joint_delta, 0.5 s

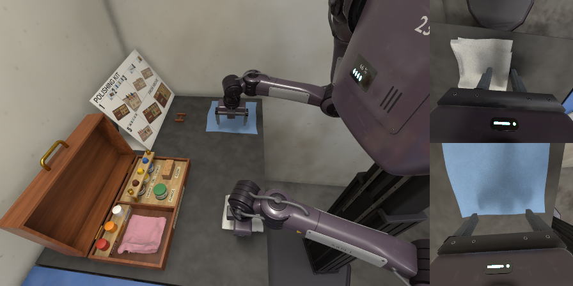R joints -17 1 31 107 -34 -88 -76, 319 -415 875, -1 -17 -99, -99 16 -1, 107. L joints -11 3 -31 97 1 -85 22, 334 30 836, -1 -6 -100, 16 99 -6, 41. Torso joints 886. Base. Camera 397 281 1508, 0 -67 -74, -100 5 -5

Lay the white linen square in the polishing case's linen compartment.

L501499500492500506500500 B500500500
